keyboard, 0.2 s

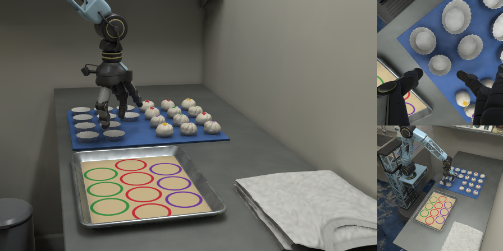R -220 439 1469, 1 100 2, 34 -2 94, 79, tips 0 -52 176, 30 125 157, 0 50 178, -30 125 157. Base. Camera 523, 1 30 95, 100 -3 0

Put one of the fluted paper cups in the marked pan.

> a1 f24 w1 x3 thumb 0 1 0 index 0 -1 1 middle 0 -2 0 ring 0 -1 1
